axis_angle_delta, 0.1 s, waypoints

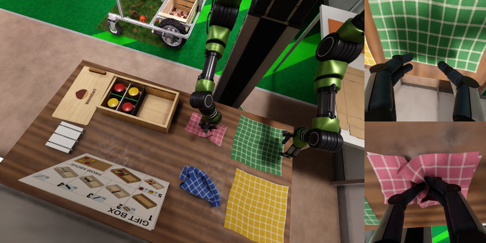R 399 -118 19, 0 0 -100, 0 -100 0, 0, tips 0 -8 146, 12 6 147, -12 6 148. L 379 276 51, 14 0 -99, -99 0 -14, 50, tips 0 35 146, 12 -33 146, -12 -33 147. Base. Camera 777 -179 813, -41 -8 -91, -34 94 7

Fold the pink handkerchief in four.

right position: 0.0 0.0 2.4; rotation: -0.80 -0.08 0.60 0.4; thumb: 0.0 1.9 -0.9; index: 0.0 -1.3 -0.7; middle: 0.0 -1.5 -0.7
left position: 0.0 0.0 0.0; gripper: 5.1; thumb: 0.0 0.1 0.0; index: 0.0 0.0 0.0; middle: 0.0 0.0 0.0
base: 0.0 0.0 0.0
